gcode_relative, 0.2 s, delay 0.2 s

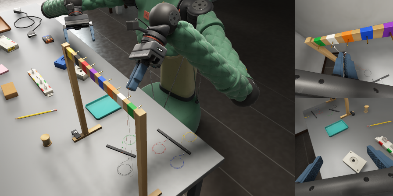R 586 -102 956, 46 68 -58, 84 -53 4, 110. L 880 512 1176, 82 13 -56, -23 -82 -52, 5. Camera 1305 927 1658, -57 -48 -66, -64 77 -1

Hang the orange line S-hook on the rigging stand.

T1 G91 G1 X0.0 Y0.1 Z0.0
T2 G91 G1 X-0.2 Y-0.5 Z-0.1 A0.0 B0.0 C0.0 S6.0
